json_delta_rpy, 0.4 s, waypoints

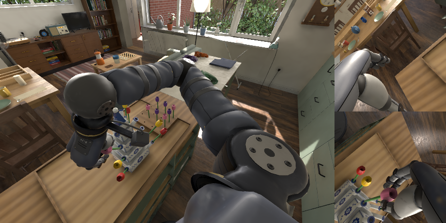R 371 -76 367, 45 -35 -82, -14 88 -45, 20, tips 15 28 124, 24 63 125, 6 64 126, -10 43 56, -22 42 51. L 534 296 454, 0 0 -100, -100 0 0, 96, tips 15 12 123, 21 -106 124, 4 -106 125, -13 -107 122, -28 -104 102. Base. Head -46 43. Camera 108 -59 703, 51 -52 -68, -72 -70 0

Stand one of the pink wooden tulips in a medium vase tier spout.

{"right": {"position": {"x": 4.5, "y": -2.2, "z": -8.3}, "rotation": {"roll": -1.0, "pitch": -2.3, "yaw": 0.7}, "grip": 0.05, "thumb": {"thumb_x": 1.0, "thumb_y": 12.1, "thumb_z": -3.0}, "index": {"index_x": -1.1, "index_y": -6.4, "index_z": -1.8}, "middle": {"middle_x": -0.3, "middle_y": -7.8, "middle_z": -3.0}, "ring": {"ring_x": -0.1, "ring_y": -0.5, "ring_z": 0.2}, "little": {"little_x": 0.6, "little_y": -0.6, "little_z": 0.7}}, "left": {"position": {"x": 0.2, "y": -0.3, "z": 0.0}}, "base": {"forward": 0.2, "left": 0.0, "turn_left": 0.0}, "head": {"pan": 0.1, "tilt": 0.0}}
